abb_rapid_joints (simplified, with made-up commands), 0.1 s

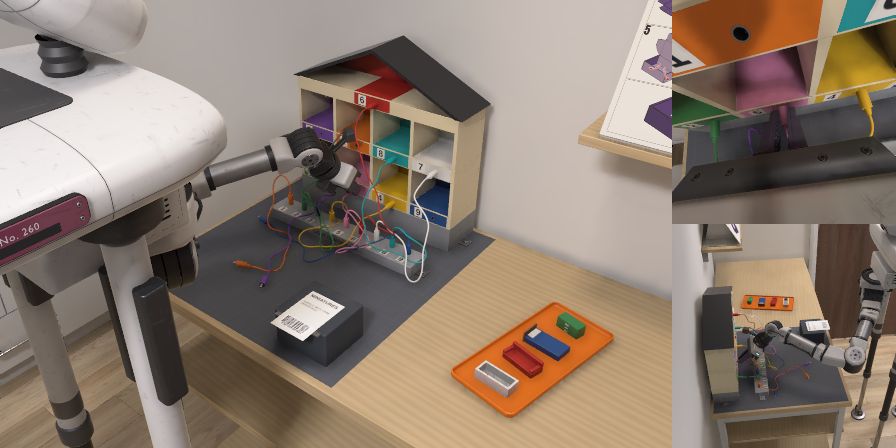R joints -69 73 84 105 131 66 -39, 864 138 82, 68 1 -73, 2 -100 0, 11. Torso joints 613. Base. Camera -218 -740 865, 64 55 -53, 64 -77 -2
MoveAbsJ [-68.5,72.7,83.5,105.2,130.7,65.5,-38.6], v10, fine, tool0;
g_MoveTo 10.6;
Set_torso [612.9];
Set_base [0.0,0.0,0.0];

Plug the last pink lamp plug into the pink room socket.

MoveAbsJ [-68.7,72.7,83.6,105.4,130.4,65.3,-38.1], v10, fine, tool0;
g_MoveTo 25.6;
Set_base [0.1,0.0,0.0];
